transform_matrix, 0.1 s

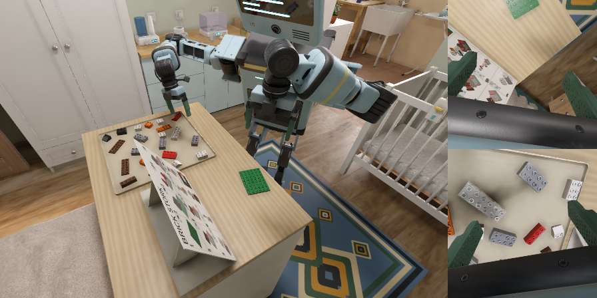R 330 -378 996, 7 30 -95, 19 93 30, 110. L 519 87 1186, 0 0 -100, 0 100 0, 110. Base. Camera 1048 201 1583, -67 -32 -67, -45 89 2
right matrix: -0.979 0.192 0.069 0.330 0.204 0.933 0.295 -0.378 -0.008 0.303 -0.953 0.996; gripper: 0.110
left matrix: -1.000 0.000 0.001 0.519 0.000 1.000 -0.002 0.087 -0.001 -0.002 -1.000 1.186; gripper: 0.110
base: 0.000 0.000 0.000

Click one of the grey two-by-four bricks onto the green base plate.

right matrix: -0.991 0.126 0.049 0.334 0.135 0.945 0.299 -0.358 -0.008 0.303 -0.953 0.975
left matrix: -1.000 0.000 0.001 0.519 0.000 1.000 -0.002 0.086 -0.001 -0.002 -1.000 1.186
